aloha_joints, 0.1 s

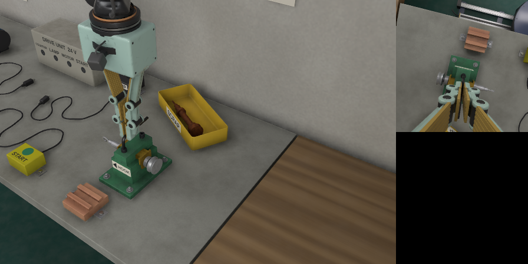R joints -41 43 102 2 35 -56, 617 517 937, -1 1 -100, -100 -9 1, 4. Torso joints 165. Camera 1135 33 1482, -45 64 -62, 82 58 1
[-0.714, 0.754, 1.779, 0.034, 0.611, -0.977, 0.02, 0.165]

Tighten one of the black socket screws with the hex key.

[-0.718, 0.757, 1.772, -0.001, 0.610, -0.692, 0.00, 0.164]
